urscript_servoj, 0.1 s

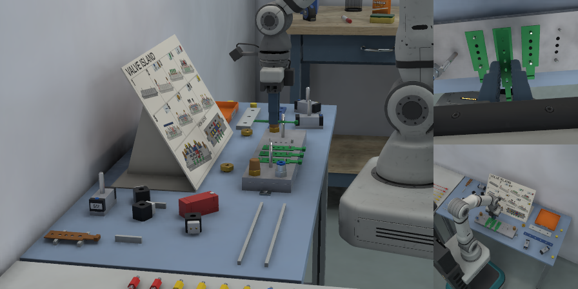R joints -5 -3 138 1 46 -8, 364 30 117, -1 1 -100, 21 -98 -1, 13. Torso joints 399. Camera -178 1516 566, 40 -86 -31, -91 -41 -2
servoj([-0.0915, -0.0576, 2.4002, 0.0147, 0.8050, -0.1338])
rq_move(226)
set_torso([0.399])

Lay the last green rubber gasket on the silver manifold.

servoj([0.0929, -0.0255, 2.4122, -0.0052, 0.7605, -0.3050])
rq_move(255)
